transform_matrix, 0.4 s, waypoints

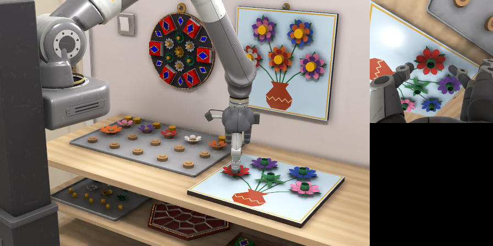R 586 -160 870, 2 3 -100, 81 59 3, 86, tips 0 -56 176, 30 120 161, 0 54 178, -30 124 157. Base. Camera -680 -1134 1527, 69 65 -32, 69 -72 1
matrix: -0.591 0.806 0.022 0.586 0.807 0.591 0.025 -0.160 0.008 0.033 -0.999 0.870; gripper: 0.086; thumb: 0.000 -0.056 0.176; index: 0.030 0.120 0.161; middle: 0.000 0.054 0.178; ring: -0.030 0.124 0.157
base: 0.000 0.000 0.000

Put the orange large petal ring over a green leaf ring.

matrix: -0.605 0.796 0.021 0.584 0.796 0.605 0.019 -0.094 0.002 0.028 -1.000 0.898; gripper: 0.087; index: 0.030 0.126 0.157
